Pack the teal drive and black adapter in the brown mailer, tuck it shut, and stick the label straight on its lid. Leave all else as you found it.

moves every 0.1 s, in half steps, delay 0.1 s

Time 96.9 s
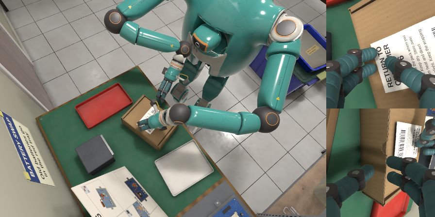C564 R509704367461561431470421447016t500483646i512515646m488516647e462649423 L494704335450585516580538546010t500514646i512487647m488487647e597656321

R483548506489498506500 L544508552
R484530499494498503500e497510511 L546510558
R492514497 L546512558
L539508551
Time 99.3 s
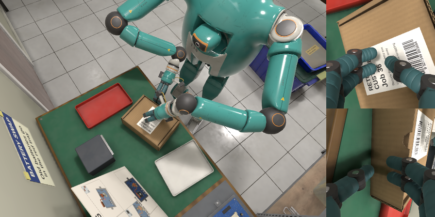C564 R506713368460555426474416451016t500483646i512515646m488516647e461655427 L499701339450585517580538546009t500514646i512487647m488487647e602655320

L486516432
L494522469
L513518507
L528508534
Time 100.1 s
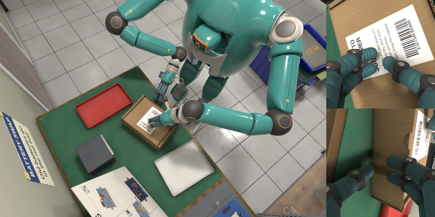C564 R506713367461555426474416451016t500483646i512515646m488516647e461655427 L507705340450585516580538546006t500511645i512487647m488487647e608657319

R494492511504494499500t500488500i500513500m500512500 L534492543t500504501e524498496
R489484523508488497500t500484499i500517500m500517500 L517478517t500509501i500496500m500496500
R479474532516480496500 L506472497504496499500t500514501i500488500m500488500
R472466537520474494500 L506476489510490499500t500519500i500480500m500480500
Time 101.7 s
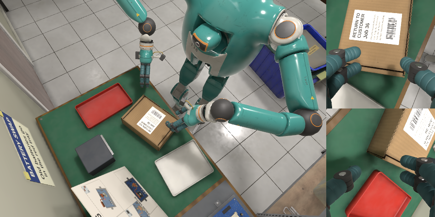C564 R491695382496579439495438421050t500466645i512533646m488533647e452600456 L524687334447582523551509585050t500534645i512467647m488467647e628649317

R500500500500498500500 L521486482514484497500
L516492487508488497500
R500500500
L501498499
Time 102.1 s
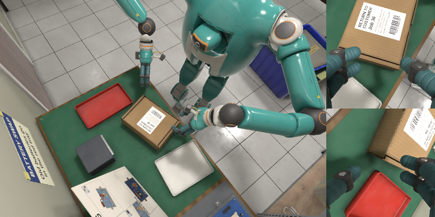C564 R491695382497579439496439421050t500466645i512533646m488533647e452600456 L528685330447581524541500591050t500534645i512467647m488467647e633648317

hold
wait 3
R501500501
hold
hold
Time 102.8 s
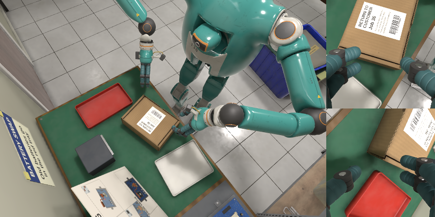C564 R491695382497579439496439421050t500466645i512533646m488533647e452600456 L528684330447581524541500591050t500534645i512467647m488467647e633647317

hold
hold
hold
hold
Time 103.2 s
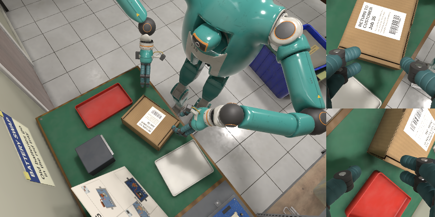C564 R491695382497579439496439421050t500466645i512533646m488533647e451600456 L528684330447581524541500591050t500534645i512467647m488467647e633647317

hold
hold
hold
hold
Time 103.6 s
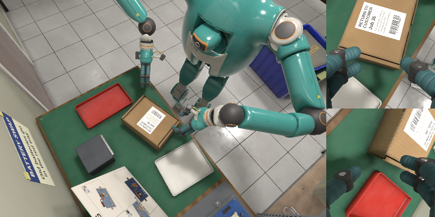C564 R491695382497579439496439421050t500466645i512533646m488533647e451600456 L528684330447581524541500591050t500534645i512467647m488467647e633647317

done
